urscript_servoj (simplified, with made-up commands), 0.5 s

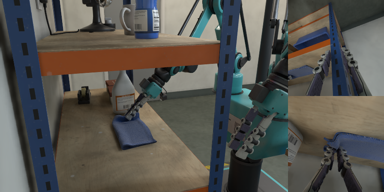R joints -28 33 139 -22 52 34, 655 63 834, 68 2 -73, -3 100 0, 8. L joints 46 16 125 24 75 -59, 472 494 894, 46 -8 -88, 17 98 0, 30. Torso joints 24. Camera 834 921 1192, -26 -92 -31, -96 27 -2
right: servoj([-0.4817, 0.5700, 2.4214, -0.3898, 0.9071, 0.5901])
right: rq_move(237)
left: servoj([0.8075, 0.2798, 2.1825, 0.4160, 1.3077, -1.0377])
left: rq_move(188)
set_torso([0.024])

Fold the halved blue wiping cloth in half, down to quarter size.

right: servoj([-0.6684, 0.5687, 2.2281, -0.6896, 1.0321, 0.7475])
left: servoj([0.8072, 0.2788, 2.1827, 0.4161, 1.3075, -1.0377])
